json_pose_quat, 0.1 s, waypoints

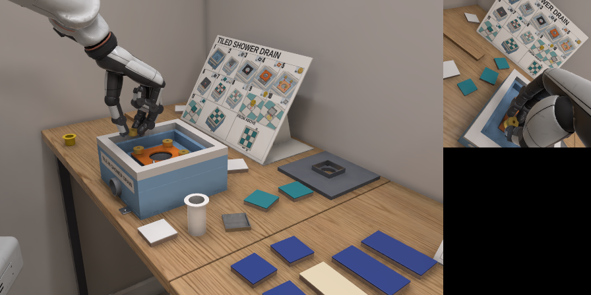R 412 -296 142, -5 7 -100, 61 -79 -9, 14, tips 22 46 176, 34 81 178, 9 82 178, -14 61 80, -31 60 72. Base. Camera -486 -464 492, 91 -4 -41, -3 -100 1
{"arm": {"position": [0.412, -0.296, 0.142], "rotation": [0.042, -0.946, -0.322, 0.014], "gripper": 0.014, "thumb": [0.022, 0.046, 0.176], "index": [0.034, 0.081, 0.178], "middle": [0.009, 0.082, 0.178], "ring": [-0.014, 0.061, 0.080], "little": [-0.031, 0.060, 0.072]}, "base": [0.000, 0.000, 0.000]}

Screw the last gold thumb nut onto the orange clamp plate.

{"arm": {"position": [0.404, -0.303, 0.142], "rotation": [0.034, -0.898, -0.438, 0.015], "gripper": 0.000, "thumb": [0.023, 0.057, 0.173], "index": [0.033, 0.077, 0.177], "middle": [0.009, 0.077, 0.176], "ring": [-0.014, 0.061, 0.079], "little": [-0.030, 0.059, 0.073]}}
